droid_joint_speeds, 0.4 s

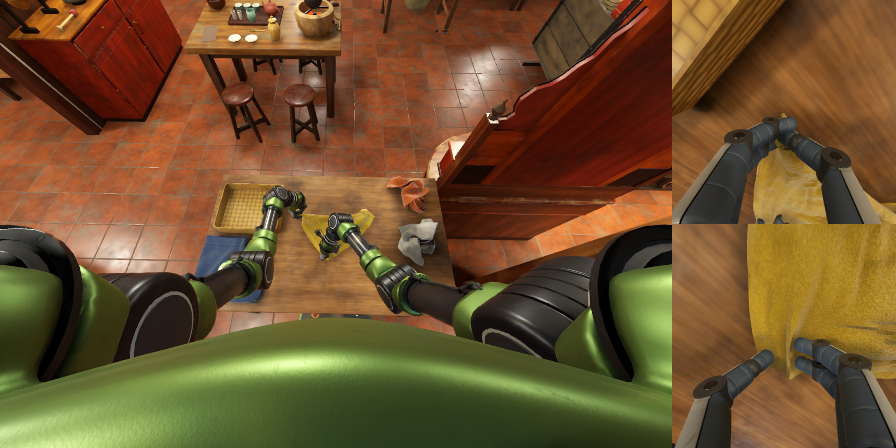R joints -29 11 56 37 -83 62, 393 27 819, 2 -1 -100, 74 -67 2, 22, tips 0 -20 145, 12 19 147, -12 19 146. L joints 1 16 54 41 -50 108, 579 175 847, 0 -1 -100, 64 -76 0, 0, tips 0 -1 143, 12 5 143, -12 -6 147. Torso joints 828. Base. Head 0 66. Camera 93 1 1811, 41 0 -91, 0 -100 0

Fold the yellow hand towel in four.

[-0.03, -0.01, 0.01, 0.01, 0.01, 0.02, 0.92, 0.000, 0.011, 0.001, 0.000, -0.011, 0.000, 0.000, -0.011, 0.000, 0.00, 0.00, 0.00, 0.00, 0.00, 0.00, 1.00, 0.000, 0.000, 0.000, 0.000, 0.000, 0.000, 0.000, 0.000, 0.000, 0.000, 0.000, 0.000, 0.000, 0.00, 0.00]
